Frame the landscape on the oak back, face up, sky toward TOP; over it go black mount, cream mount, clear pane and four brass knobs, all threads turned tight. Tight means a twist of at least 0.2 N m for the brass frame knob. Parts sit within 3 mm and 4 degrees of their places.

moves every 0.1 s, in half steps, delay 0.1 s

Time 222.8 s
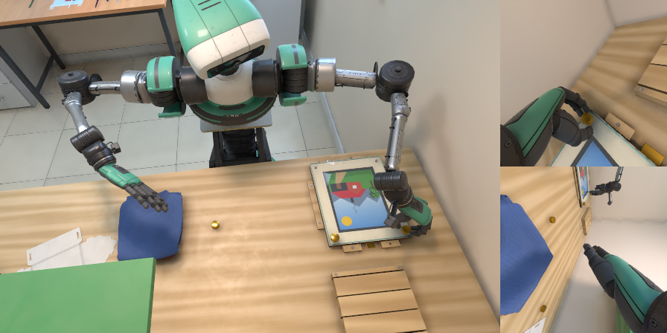C555 R407682343492564424599499489030t555604574i527644597m505653602r482645597l460623585e346664452 L603719341500600499403500525027t514475624i524432625m505433625r490457556l478458551e599658431

L500502500502388500500r500501503l500501503
L500500500500402500500r500500502l501503504
L498500500500442500500r500500502l501502503
Ll501501503
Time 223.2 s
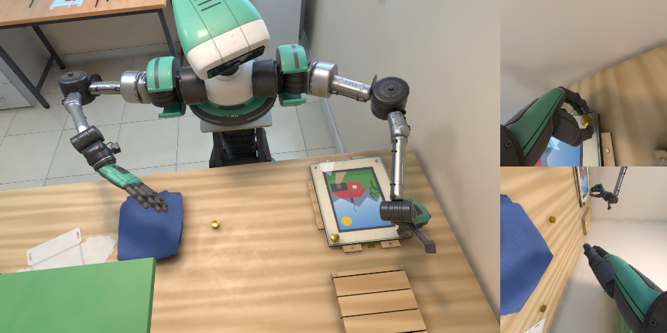C555 R407682343492564424599499489030t555604574i527644597m505653602r482645597l460623585e346664451 L603720341500600499414500450029t515475624i524432625m506431625r490460561l478460555e589657412

Lr500500502
L500498500500500500500r500500502
L500500500r500500502l500500501
Lr500500502
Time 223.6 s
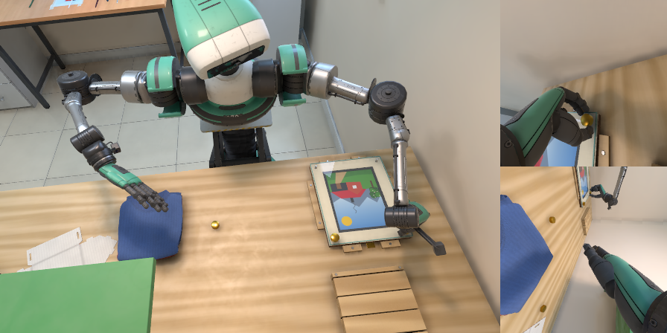C555 R407682344492564424599499489030t555604574i527644597m505653602r482645597l460623585e346664452 L603720341500600499418500442029t515475624i524432625m506431625r490460564l479461558e588658410

Ll500499501
Li500501500
Lt500494500i500506500m500506500
L500500500500502500500t500489500i500511500m500511500
Lt501493499i499503499m500503499
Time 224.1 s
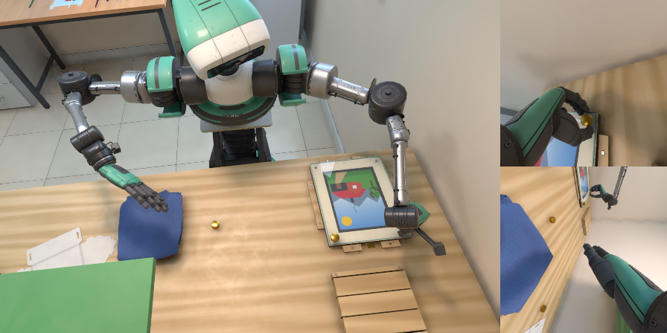C555 R407682343492564424599499489030t555604574i527644597m505653602r482645597l460623585e346664451 L603720341500600499418500442026t515474624i524433625m506432625r490460566l479461559e588658410

L500500500500502500500t502481493i498507497m500506496r500500497l500500498
L500500500500532500500t504466484i497514493m499512492e513488521
L500500502502576500500t505461480i497519493m499516492r500500497l501500497
L501498504502604501500t505463481r500500497
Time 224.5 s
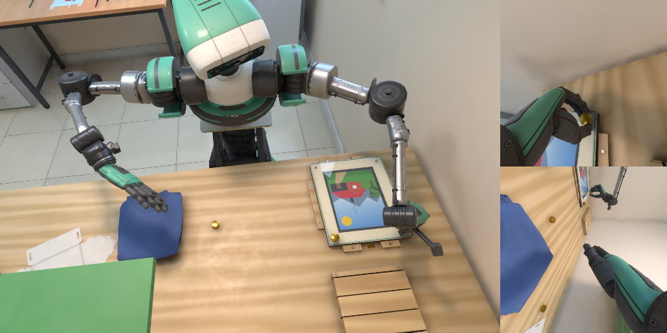C555 R407682343492564424599499489030t555604574i527644597m505653602r482645597l460623585e346664451 L602720340500600500417500445018t515469624i523437625m506437624r490460565l479461558e589657411

L501498504500612502500t505462481i497521492m500518492r500500497l501499498
L501500504500614502500t504463481l501500498
L500500502500616502500t503463481r500500497l500500498
L498502500500616502500
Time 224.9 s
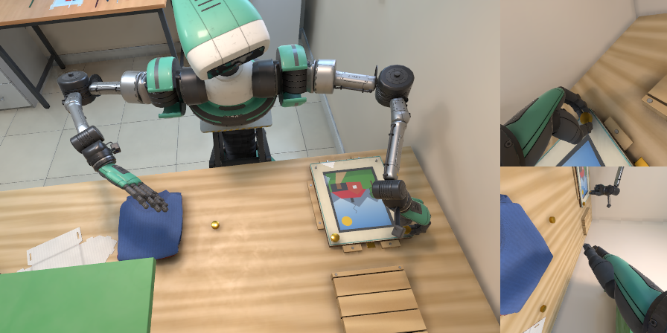C555 R407682343492564424599499489030t555604574i527644597m505653602r482645597l460623585e346665451 L602720341500600500403500525016t517468623i523437625m507438624r490460561l479460555e599659430

L499504502500616502500r500499497l500500498
L499504502500584500500
L499504502498538500500l500499498
hold
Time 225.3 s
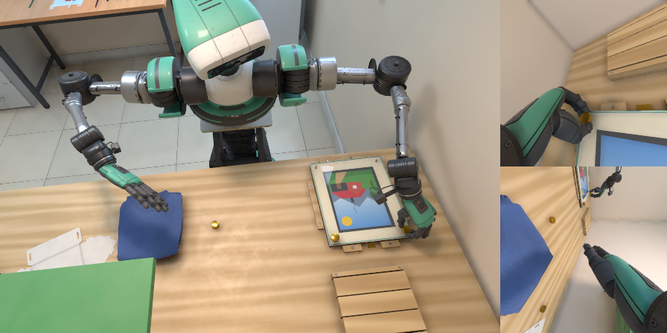C555 R407682344492564424599499489030t555604574i527644597m505653602r482645597l460623585e346665451 L603720341501600500446501584016t516468623i524437625m507438624r490459558l479460553e603664446

Lr499499499
hold
L496504501502526501500t503462481l500499499
L496504501502560501500r500499499
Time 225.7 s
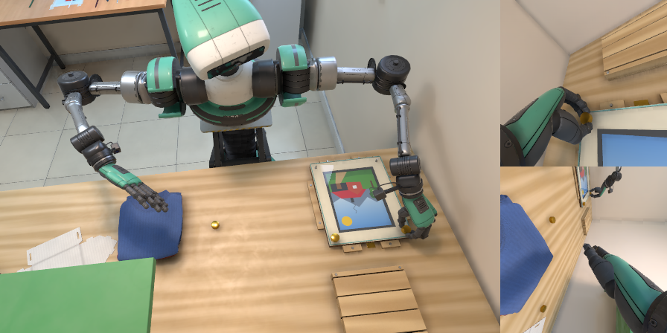C555 R407682343492564424599499489030t555604574i527644597m505653602r482645597l460623585e346665451 L603720341501600499449501586016t516468623i524437625m507437624r490458557l478459552e603665448

L496504501502580501500
L496504501502582501500
L497504503502580501500
L499504502500580502500
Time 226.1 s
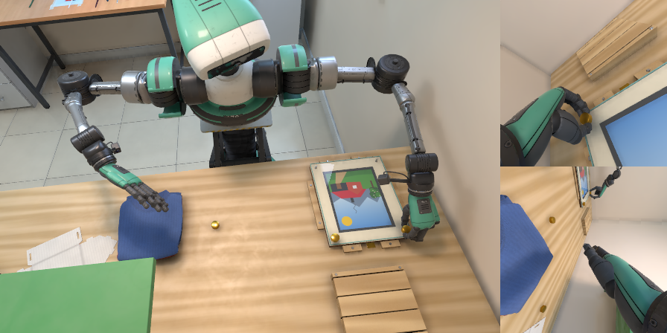C555 R407682344492564424599499489030t555604574i527644597m505653602r482645597l460623585e346665451 L602720341501600500496500600016t514468623i524438625m507437624r490458556l478458551e603665450

L496504501500558502500
L496502501500528500500
hold
hold
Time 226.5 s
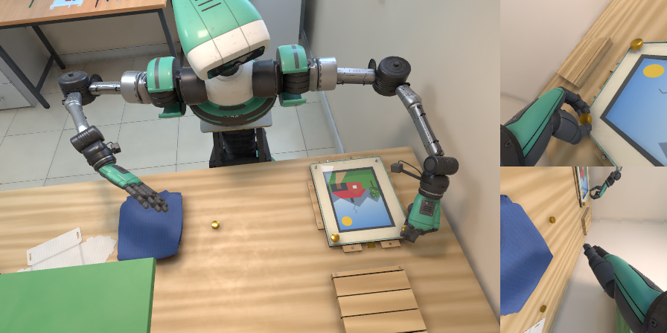C555 R407682343492564424599499489030t555604574i527644597m505653602r482645597l460623585e346665451 L602720341500600499535501594016t514468623i524438625m507437624r490458556l478458551e602665446

L499504502502532501500
L499504502504566501500
L499502502504582499500
L498502500502578500500
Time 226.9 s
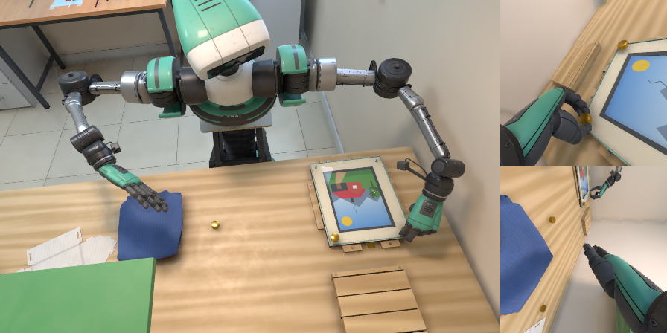C555 R407682344492564424599499489030t555604574i527644597m505653602r482645597l460623585e346665452 L603720341500600499555501584016t514468623i524438625m507437624r490458556l478458551e602664441

L496502501500550502500
L496500501500520500500
Lt506461480i497519492r500499500
hold
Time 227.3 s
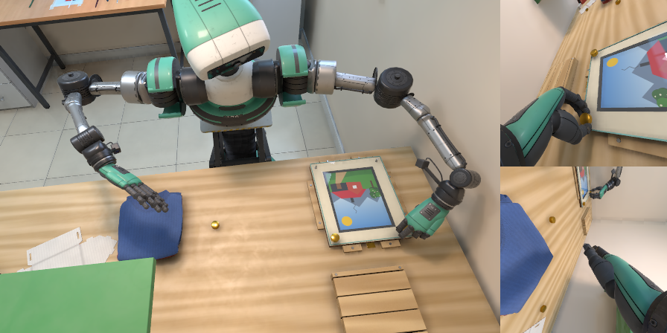C555 R407682343492564424599499489030t555604574i527644597m505653602r482645597l460623585e346665451 L603720341500600499581501558016t514468624i524438625m507437624r490458556l478458551e599663432

Lt504470487i498514495m498514494
Lt501489497i499505499m499505499r500501500
L499502502502498500500t500501500i499499500m500499500
Lt500501500i499498500
L499502502502490500500t500501500i500498500m501498500
L499500502502454500500t500501500i500498500m501498500
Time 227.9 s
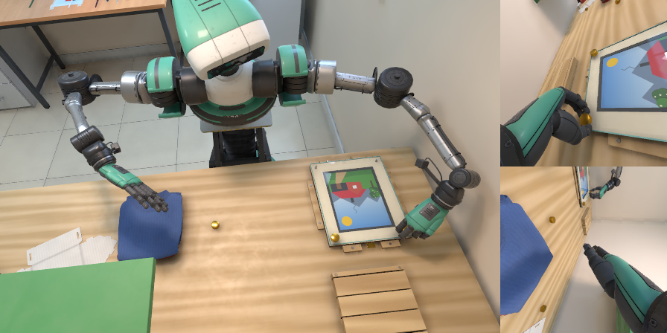C555 R407682343492564424599499489030t555604574i527644597m505653602r482645597l460623585e346665451 L602720341500600499581500559020t514471624i524437625m507436624r490458556l478458551e599663431

L499500502500418500500t501505500i500495500m501495500r500500501l500501501
L499498502498404500500t502505500i500493500m500495500r500501502
L498496500498406500500t502505500i500492501m499495501r500501506l501502505
L498496499498410500500t501502500m499499501r500501505l501501504
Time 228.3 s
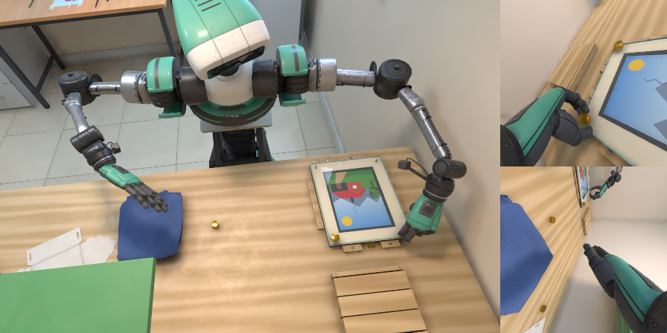C555 R407682344492564424599499489030t555604574i527644597m505653602r482645597l460623585e346665451 L602720341501600500545499589028t514475624i524433624m508431624r490458557l478459552e602665444

L500498498498410499500t500499501i500500501m499501501l501502504
L500498498500410498500t500498500i500503500r500500502l500500504
L500498498500408500500r500500502l500500504
L500498498500404500500r500500502
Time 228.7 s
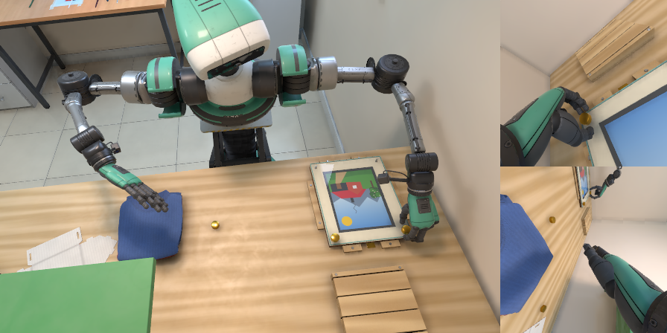C555 R407682343492564424599499489030t555604574i527644597m505653602r482645597l460623585e346665451 L602719341500600500482500598031t515476625i524429626m506430625r490459562l479461557e603666450

L502500500500396498500r500500502e497486445
L501498498500390498500r500500502
L503496497499386496500e483474407
L502500500501386498500r500501501
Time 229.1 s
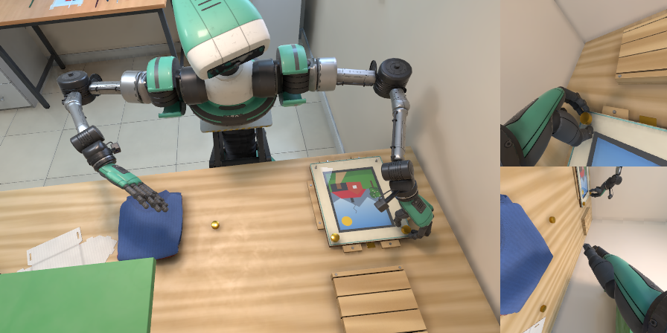C555 R407682343492564424599499489030t555604574i527644597m505653602r482645597l460623585e346664452 L602719341499600499421500561029t515475624i524431625m506431626r490459565l478461560e602663441

L504496499501388498500
L502498500502388500500
L500500502502386500500e450494403
L499502502502400500500
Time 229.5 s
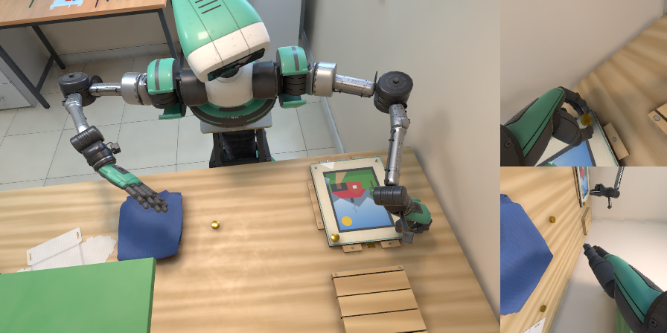C555 R407682343492564424599499489030t555604574i527644597m505653602r482645597l460623585e346665451 L603719340500600498400500495029t515475624i524431625m506431626r490460566l478461560e595660421

L498502500502442500500
L499504502502480500500
hold
hold
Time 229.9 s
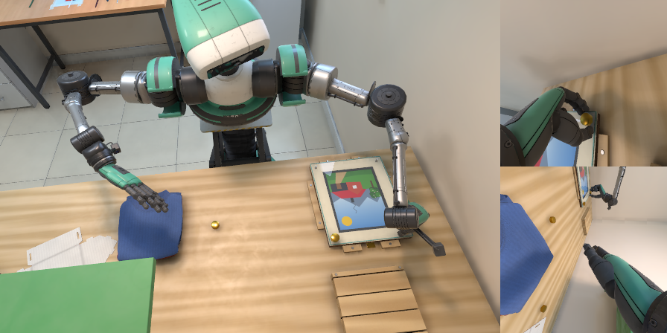C555 R407682343492564424599499489030t555604574i527644597m505653602r482645597l460623585e346664451 L602720340500600500418500442029t515475624i524431625m506431626r490460566l478461560e588661410

Lt500498500i500504500m500504500
L500500500500502500500t500492500i500509500m500510500
Lt500490501i500511500m500511500
L502500500500502500500t500491501i500505500m500506500
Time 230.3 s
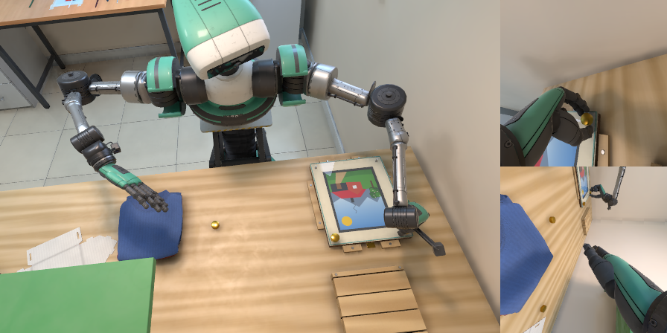C555 R407682343492564424599499489030t555604574i527644597m505653602r482645597l460623585e346664451 L602720341500600500418500442023t515473624i524434625m506435626r490460566l478461560e589661410

Lt501493498i499504499m500503498
L500502500500510500500t503477490i497511495m499511494r500499498l501500498
L500502500500550500500t504466484i497517493m499516491r500500497
L500500500500590502500t504468485l501500497
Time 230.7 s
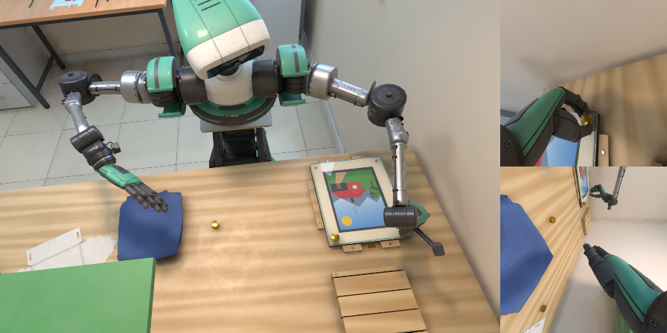C555 R407682343492564424599499489030t555604574i527644597m505653602r482645597l460623585e346664452 L602720341501600500417500445017t515470625i524437626m506438626r490460565l479461559e589661411

L500500502500614502500t504463481i497520492m500518490r500500497e547494591
L500502500500620502500t504462480i496520491m500519490r500500497l501500497
L498502500500622502500r500500497
L498502500500614502500t501461479r500500497l500500498
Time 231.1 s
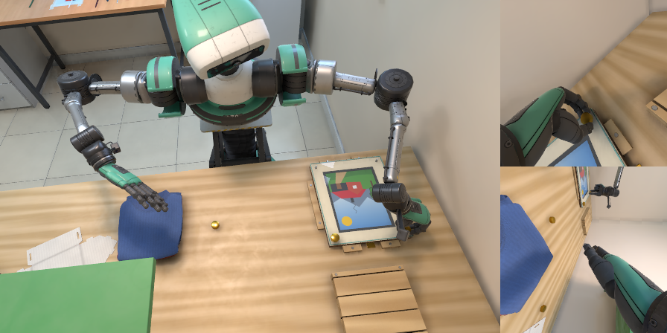C555 R407682344492564423599499489030t555604574i527644597m505653602r482645597l460623585e346664451 L602720341500600500401500516015t518469624i525438625m508439625r490460562l479461556e598660428

L498502499500574500500m495517491r500500497l500500498
L496502501500530500500t496463481i497519493l500500498
hold
Lt496463481i497521492m498518491r499499499l500499498
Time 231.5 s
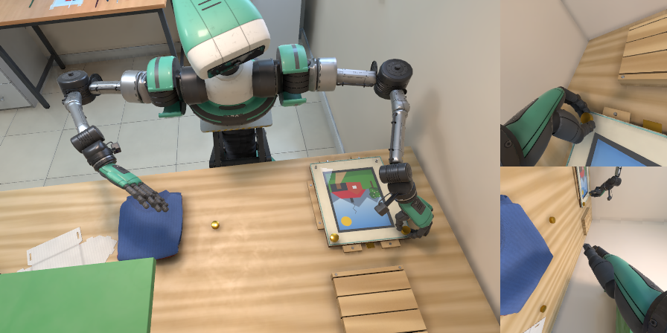C555 R407682344492564424599499489030t555604574i527644597m505653602r482645597l460623585e346664452 L602720340501600499424501565014t522468623i523438625m507439624r491460558l479460553e602663441

L500502502500504502500
L501502504502532501500t496463481
L501504506502560501500t496463481m503518491r500499499l500499499
L501504506502576501500
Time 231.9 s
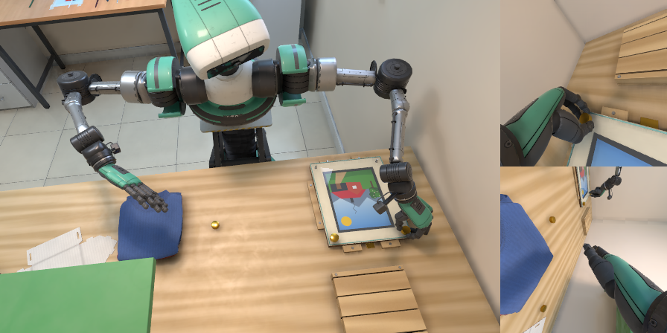C555 R407682343492564424599499489030t555604574i527644597m505653602r482645597l460623585e346664452 L602720340501600499430501572013t521467623i523438625m502440624r490459557l479460552e602664443

L503504505500574502500t494465481i497519492m502519490r500499499
L503504503500548502500t493466482i496517493m497520491r500498499l500499500
Lt492467482i496516493m497519491
Lt492468483i497513494m501520490
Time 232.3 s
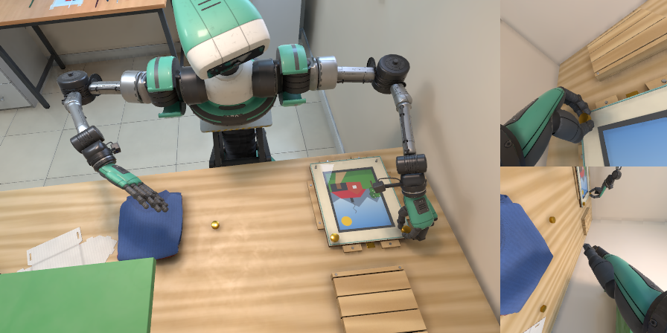C555 R407682343492564424599499489030t555604574i527644597m505653602r482645597l460623585e346664452 L602720341501600499470501595011t520466623i524441624m504437625r490458556l478459551e603665449

L505502503
Lt497476490i498511496m502517492
Lt497491497i499504499m501506498
L505502503502498501500t500501500i499499500m499500500
Lt499501500i499499500m499499500
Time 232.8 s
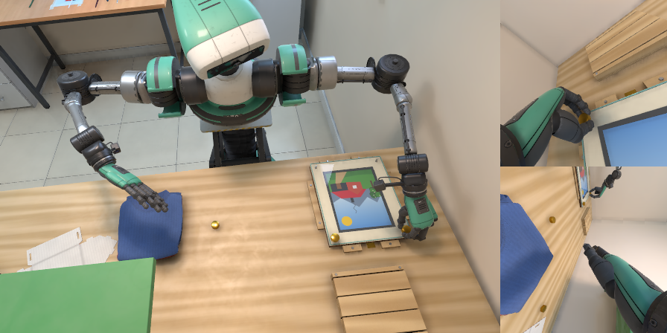C555 R407682343492564424599499489030t555604574i527644597m505653602r482645597l460623585e346664452 L602720341501600499471501596013t521466623i525440624m504437625r490457556l478458551e603665450

L503504503502496500500t499501500i499498500m499498500
L503504503500496500500t499502500i499498500m500498500
L504502501500496500500t498507500i500494500m500494500r500501501l500501501
L504502501t496512500i500489500m501489500r500501502l500500503
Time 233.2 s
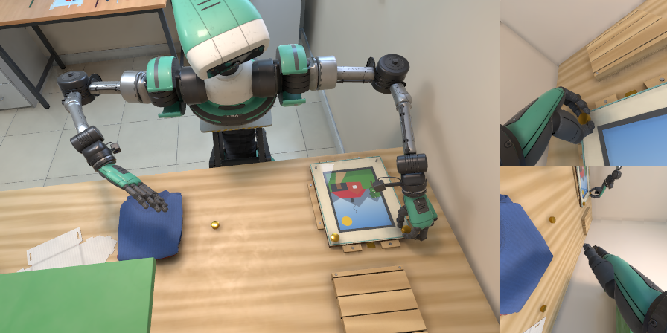C555 R407682343492564424599499489030t555604574i527644597m505653602r482645597l460623585e346664452 L602720341501600499470501595017t521468623i524437625m503435625r490457556l478458551e603665450

L502502501502496501500t494513501i499488501m501488501r500502506l500501504
Lt493511501i500493501m504491501r500501504l501502506
L500502500500490500500t494508501i500499501r500503504
L502502500500456500500m502503500r500502503l500501502
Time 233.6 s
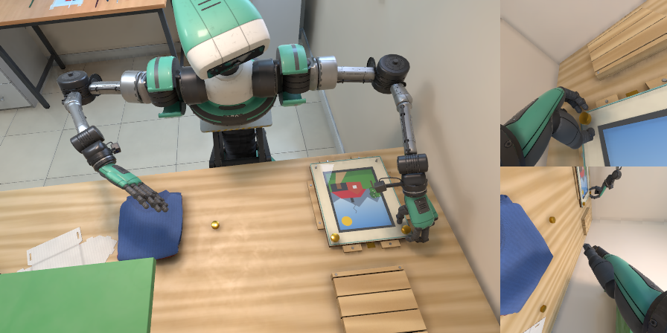C555 R407682343492564424599499489030t555604574i527644597m505653602r482645597l460623585e346664451 L602720341500600500467500594041t515480624i524426625m505422626r490459561l478460556e603665449

L500500500500420500500m500505500r500501503l500500502
L500500498500394498500m500505500e494486434
L500498498499382496500t502501500i500502499m500502499r500499503
L501498498499376496500t505489499i499505499m500504498r500499501l501500500e474472395
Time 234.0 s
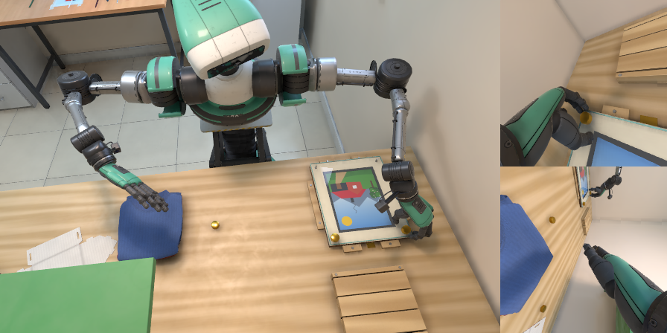C555 R407682344492564424599499489030t555604574i527644597m505653602r482645597l460623585e346664451 L602720341499600500420499560042t511484624i524427626m506426626r490461564l478460559e602664442

L501498498499380496500t505479497i499510498m500507498r500499498l501500498
L500498498499420496500r500500497
Lt501503501i501496501m500499501r500500501l500501501
Lt500510502i501492501l500500502
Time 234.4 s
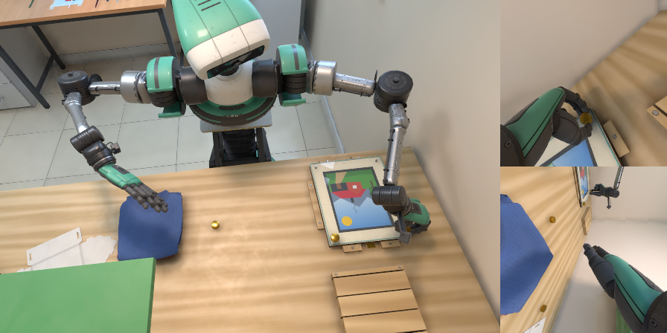C555 R407682343492564424599499489030t555604574i527644597m505653602r482645597l460623585e346664452 L602720340500600499400500497021t515470623i523435624m506433624r490460563l479460557e596660424

L502498501500498500500t500512502i500492501l500500502
Lt500506501i500497500l500500501
Lt500503500
Li500501500
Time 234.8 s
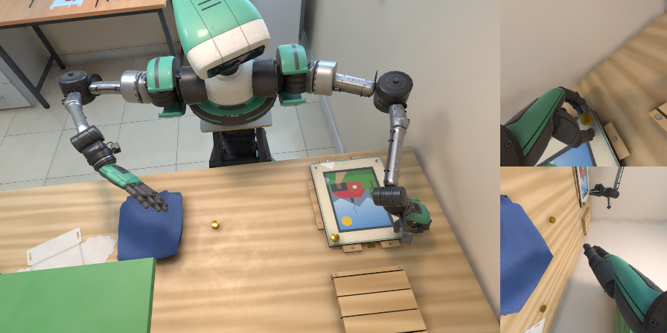C555 R407682343492564424599499489030t555604574i527644597m505653602r482645597l460623585e346664452 L602720341500600499400500495038t515480625i524427625m506428625r490460566l479461560e596660423

hold
hold
L500500498t499500500
Lt500499500
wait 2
L500502502500502500500t500495500i500505500m500505500
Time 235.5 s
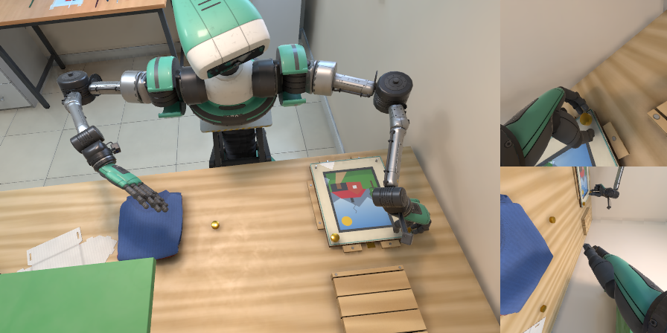C555 R407682343492564424599499489030t555604574i527644597m505653602r482645597l460623585e346664452 L602720340500600499400500495037t515480624i524428625m506428625r490460566l479461560e596660423

Lt500489500i500510500m500510500
Lt500488500i500512500m500512500
L500502502500502500500t500488500i500511500m500510500
Lt500498500i500501500m500501500
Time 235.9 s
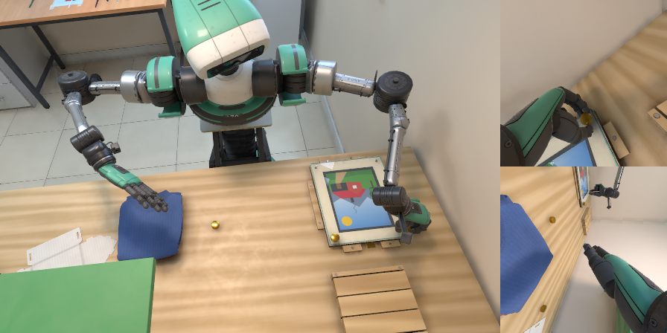C555 R407682344492564424599499489030t555604574i527644597m505653602r482645597l460623585e346664452 L602720340500600499400500496020t515472625i524437626m506436626r490460566l479461560e596660423

L499504502502502500500t502485495i498507497m499507496r500500499l500500499
L499504502502502500500t503469487i497514494m499514492r500500497l501500497
Lt505461480i497520491m499520489
L500502502500502500500t505462480i497521491r500500497
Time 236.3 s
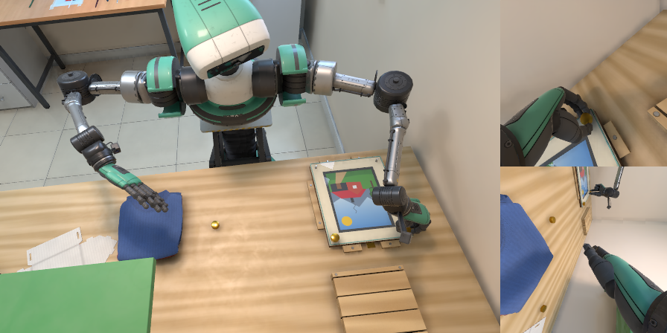C555 R407682343492564424599499489030t555604574i527644597m505653602r482645597l460623585e346664452 L602720341501600500400501498016t516469624i524438625m506437625r490460564l479461558e596660423

L500502502t504460479i496523490m499522489r500500497l501500497
L500502502500502500500
L500502502500502500500i494522491m498521490r500500497
L500502500500504500500r500500497l500500498
